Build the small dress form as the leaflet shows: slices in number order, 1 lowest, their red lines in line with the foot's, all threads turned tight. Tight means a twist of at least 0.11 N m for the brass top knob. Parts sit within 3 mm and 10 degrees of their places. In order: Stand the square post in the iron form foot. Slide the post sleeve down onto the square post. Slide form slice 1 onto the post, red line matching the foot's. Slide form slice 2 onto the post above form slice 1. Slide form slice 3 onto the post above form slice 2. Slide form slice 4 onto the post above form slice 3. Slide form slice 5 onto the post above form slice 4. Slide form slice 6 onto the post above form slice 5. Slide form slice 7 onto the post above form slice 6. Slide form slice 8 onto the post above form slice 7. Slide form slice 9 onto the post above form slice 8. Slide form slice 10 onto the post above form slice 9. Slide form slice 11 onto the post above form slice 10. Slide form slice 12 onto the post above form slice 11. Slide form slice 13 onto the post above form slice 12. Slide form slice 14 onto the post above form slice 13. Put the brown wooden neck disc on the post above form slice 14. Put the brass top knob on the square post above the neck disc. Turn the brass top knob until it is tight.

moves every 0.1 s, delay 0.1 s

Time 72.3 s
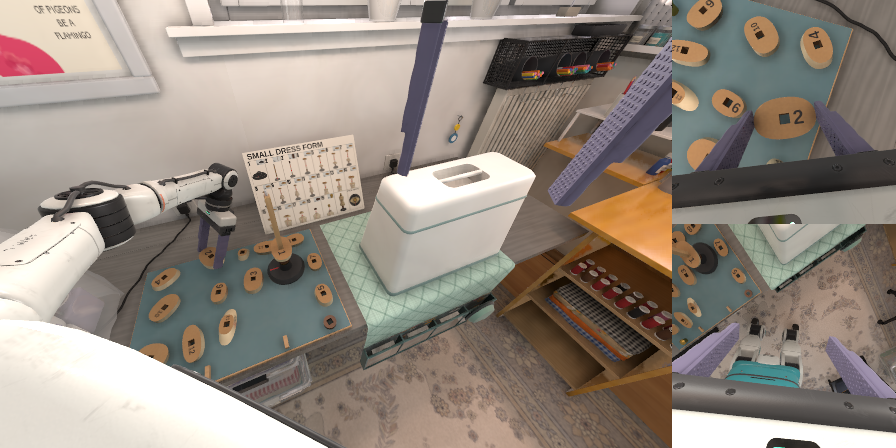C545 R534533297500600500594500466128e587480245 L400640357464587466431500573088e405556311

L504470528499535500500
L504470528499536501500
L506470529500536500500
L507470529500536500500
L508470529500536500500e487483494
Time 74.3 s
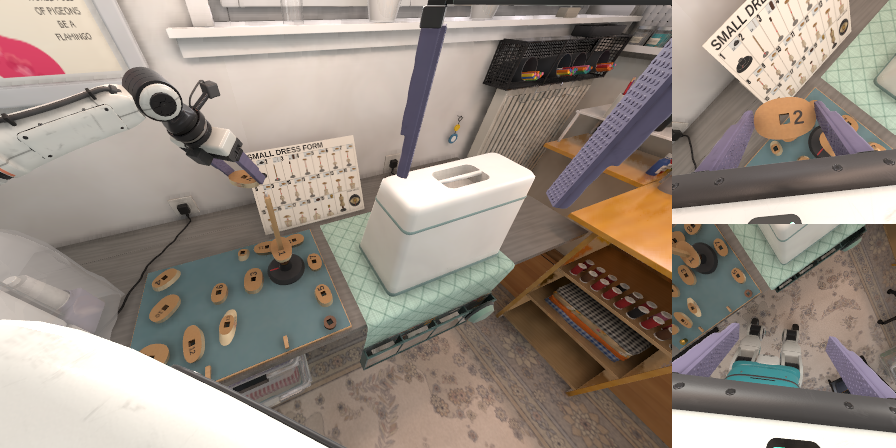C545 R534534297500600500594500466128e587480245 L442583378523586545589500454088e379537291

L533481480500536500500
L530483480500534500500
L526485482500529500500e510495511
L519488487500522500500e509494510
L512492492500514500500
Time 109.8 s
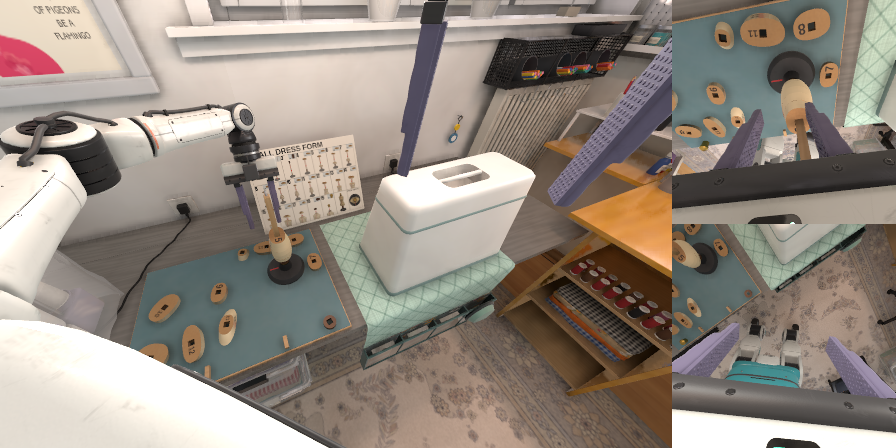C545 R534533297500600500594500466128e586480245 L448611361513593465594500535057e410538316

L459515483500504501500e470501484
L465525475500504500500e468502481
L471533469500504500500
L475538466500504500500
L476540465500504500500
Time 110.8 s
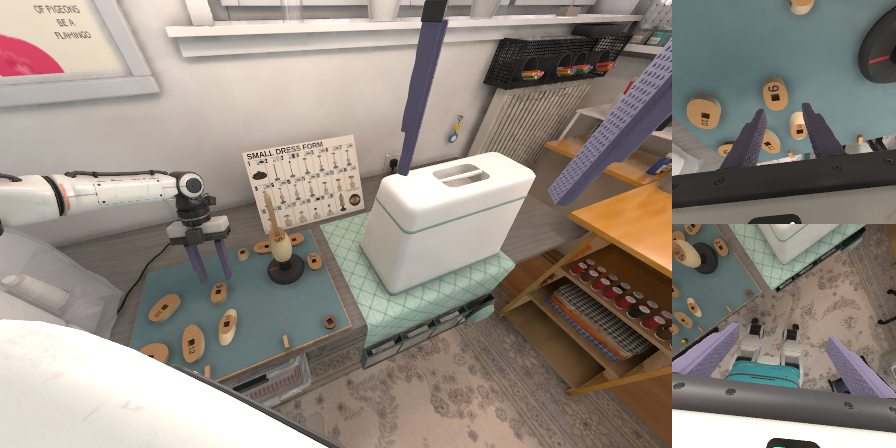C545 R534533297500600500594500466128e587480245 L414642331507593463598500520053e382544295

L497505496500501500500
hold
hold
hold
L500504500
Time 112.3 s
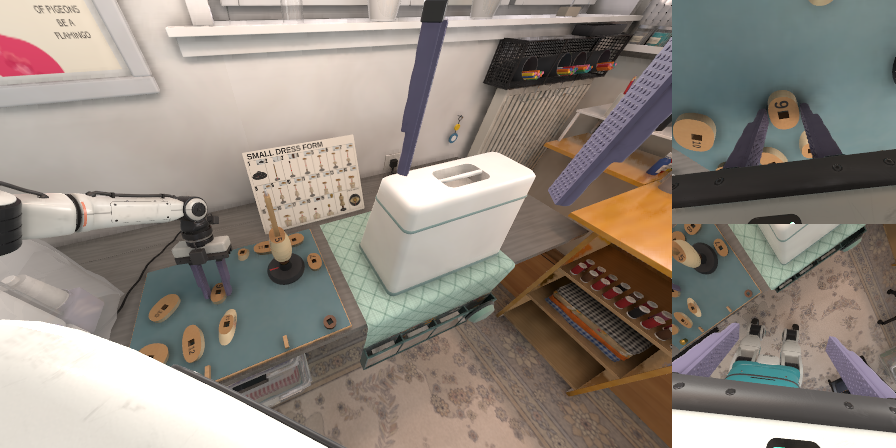C545 R534533297500600500594500466128e587480245 L413654330507593463598500518044e385549297

L500500500500500500495
hold
L500500500500500500495
hold
L500499500500500500495
L500492500
L501484501500501500500e496491497
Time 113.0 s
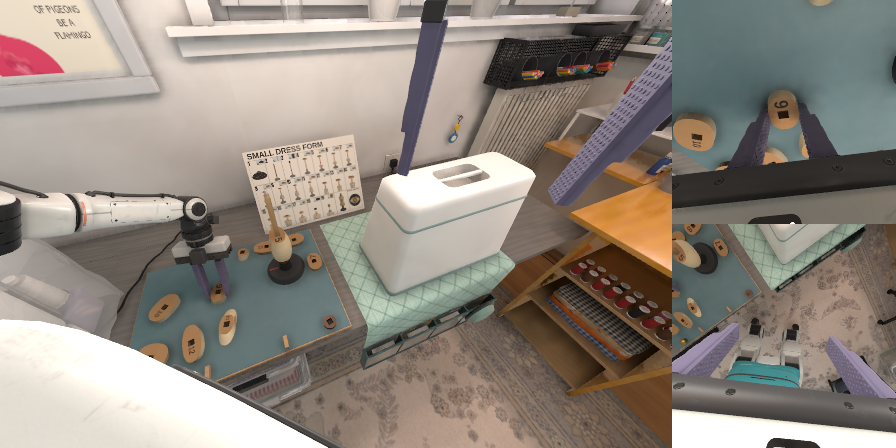C545 R534533297500600500594500466128e587480245 L413654330507593463598500518042e385548297

L502476504500506500500e499489501
L503470507499513500500
L504468513500524500500
L506468517500533501500
L508469520499536501500
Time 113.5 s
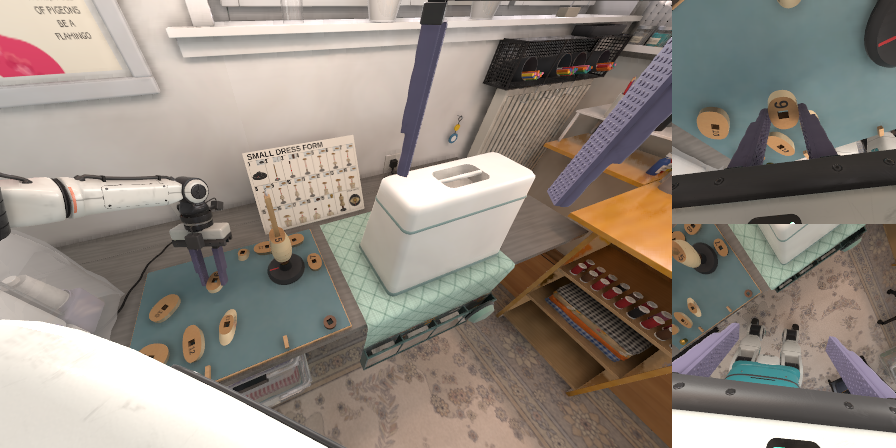C545 R534533297500600500594500466128e587480245 L415639334497593463600499490042e386543300

L508470521499536501500
L507470521500537501500e514489513
L508469521500537500500e511487510
L510469518500536500500e509487507
L512469514500536500500e506486504
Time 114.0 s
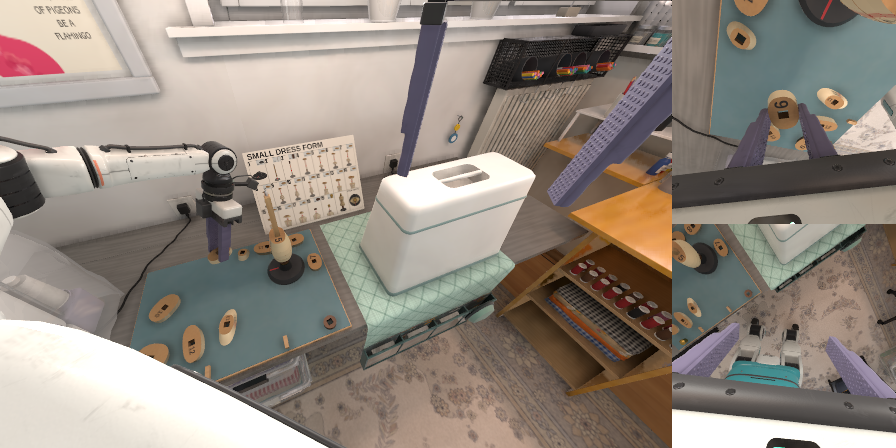C545 R534533297500600500594500466128e587480245 L419621346473593474569500427042e393537306

L514469508500537500500
L515468502500537501500
L517468498500536501500
L519468496499536500500
L520468496499536500500
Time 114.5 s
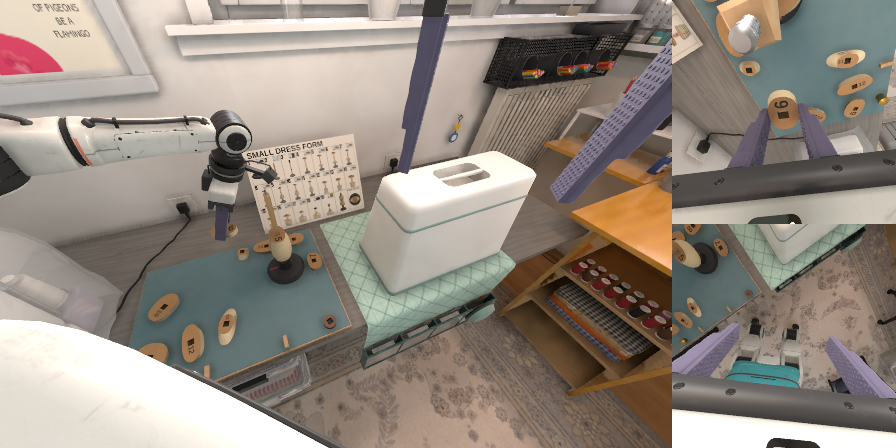C545 R534532297500600500594500466128e586480245 L426605348462593496511501401042e393531305

L520469495499536500500
L521469495500536500500e493489493
L522468495500536500500e494487493
L522468494499536500500
L522469494499535500500
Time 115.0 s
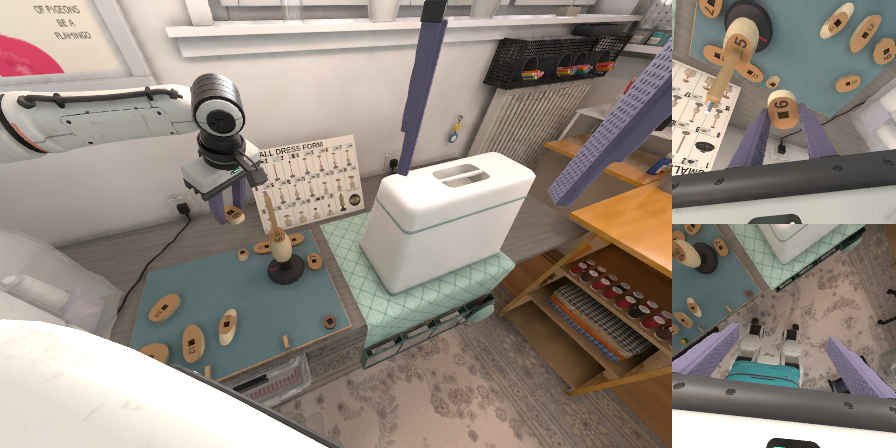C545 R534533297500600500594500466128e587480245 L438587346469593522444501417042e390526302

L520472495500532500500
L517477496500527500500
L512484497500519500500
L507490498500511500500
L503496499499505500500
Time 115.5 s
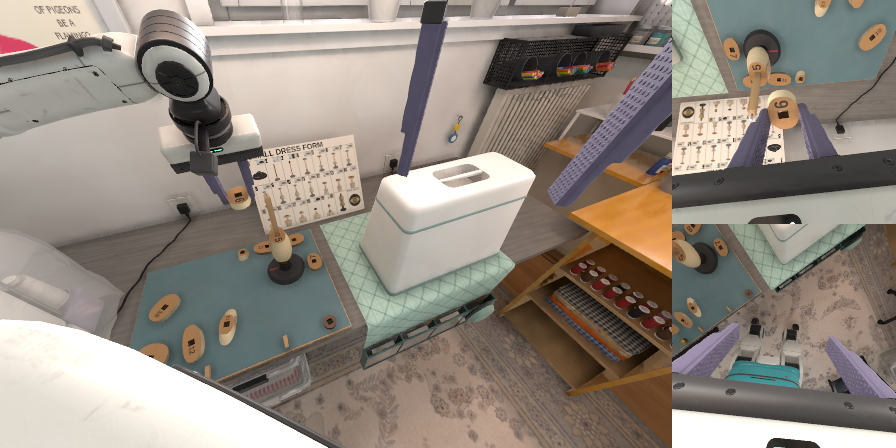C545 R534533297500600500594500466128e587480245 L448573343485593535408500461042e387523298

hold
L500500500500500500500
hold
L500500501
L503500504
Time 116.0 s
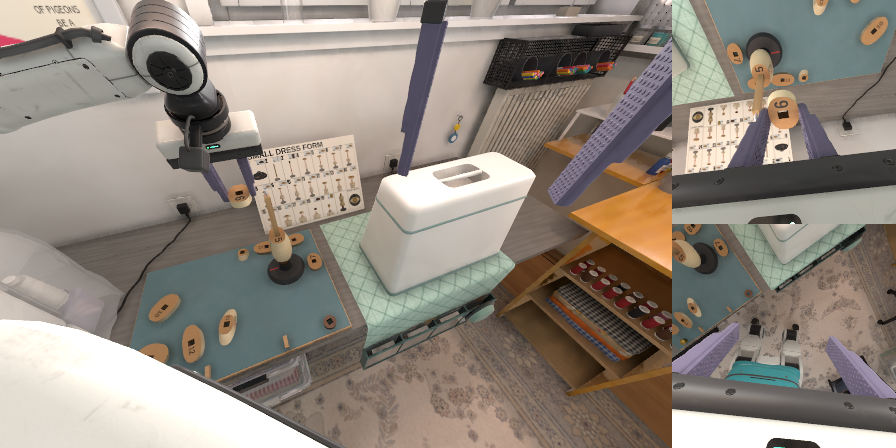C545 R534533297500600500594500466128e587480245 L449572343486593535407500464042e387523298

L507500509
L513501517
L517502523e519492514
L517504522500501500500e517493512
L513506517
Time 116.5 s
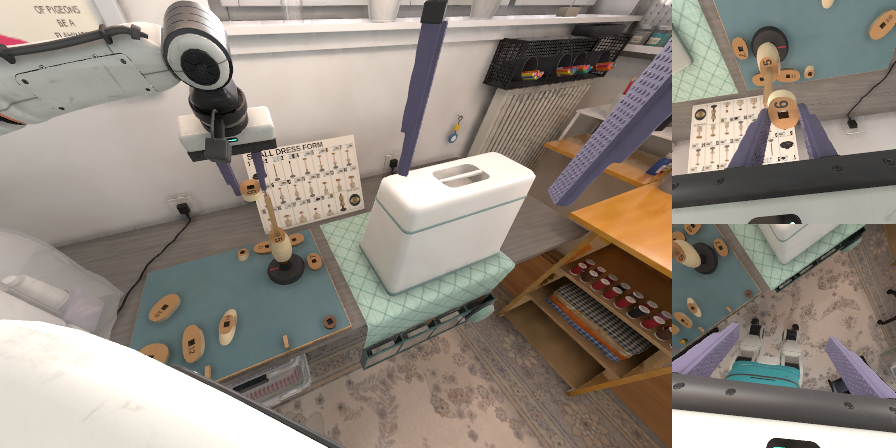C545 R534533297500600500594500466128e587480245 L455573351486593534407499463042e395520304

L507511509
L503513503
L501512501500500500500
L500512500
L500517500
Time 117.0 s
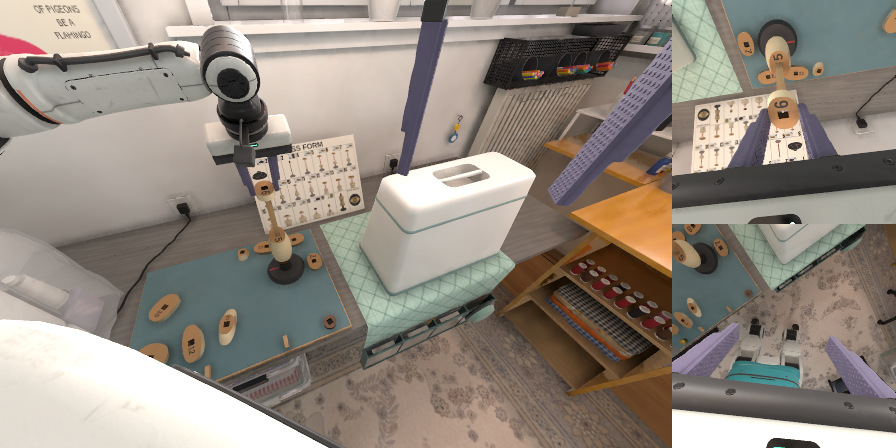C545 R534533297500600500594500466128e587480245 L458579355486593534407499464042e397522306

L500525500
L500533500
L500539500
L500541500e500511502
L500541500
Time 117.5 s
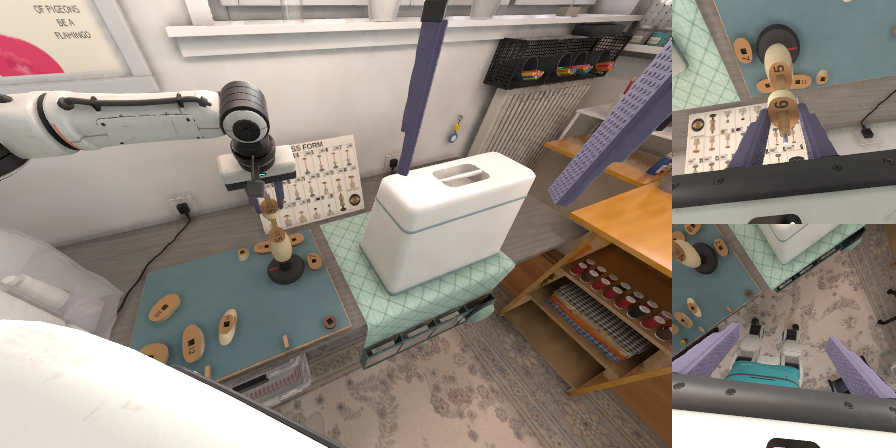C545 R534533297500600500594500466128e587480245 L458594355486593534407499464042e396527307

L500537500
L499532499
L500522500
L500512500500500500516
L500505500
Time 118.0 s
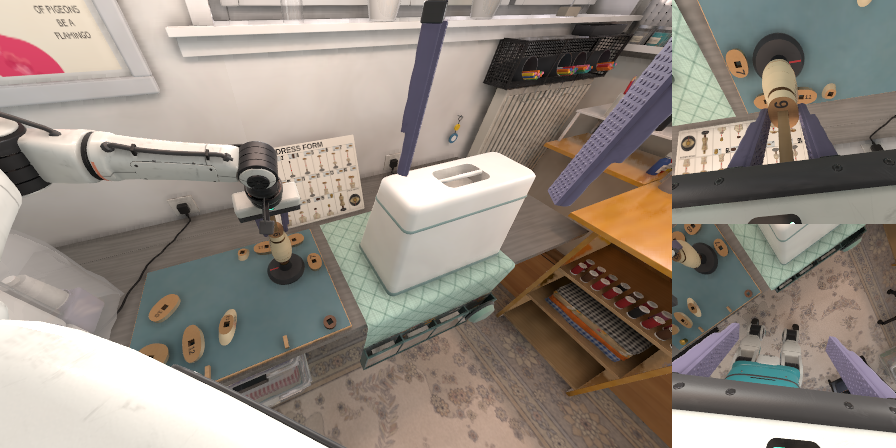C545 R534533297500600500594500466128e587480245 L458613355486593534407499464042e398534309

hold
hold
hold
hold
L502497495
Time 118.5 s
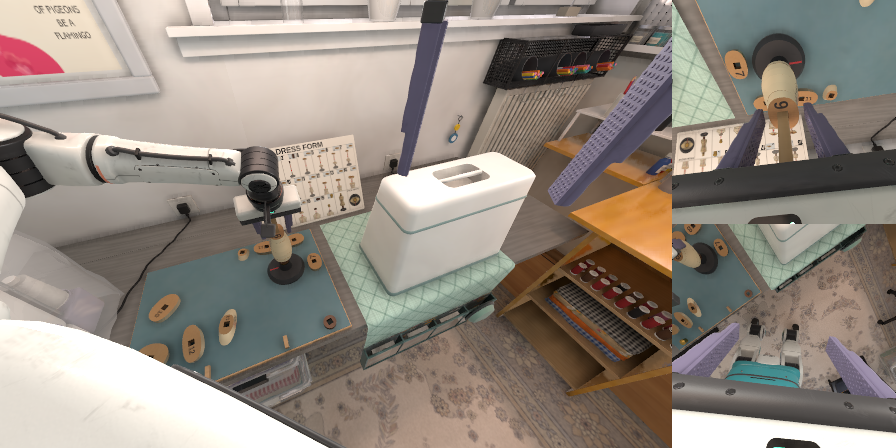C545 R534533297500600500594500466128e587480245 L458614355486593534407499464058e398534309

L505494488
L509491480
L515491474500500500495
L528503475e520497513
L538517480500501500500e535503520
